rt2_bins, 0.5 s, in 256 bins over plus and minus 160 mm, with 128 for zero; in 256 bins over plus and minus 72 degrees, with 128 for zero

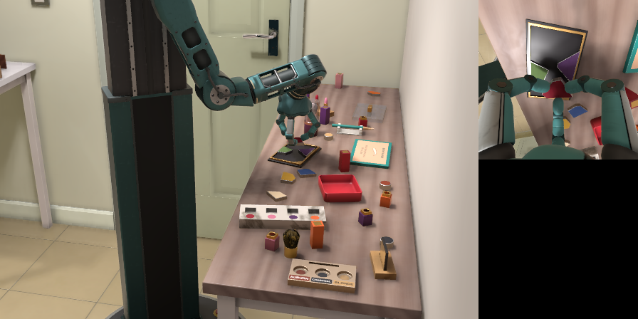R 36 394 52, -1 10 -99, 95 32 2, 27, tips 0 -24 137, 18 10 136, -18 11 137. Base. Camera 1456 -340 710, -85 33 -41, 36 93 0

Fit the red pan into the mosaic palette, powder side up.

0 123 129 110 119 127 137 234 128 128 128 129 128 128 127 128 129 128 128 128
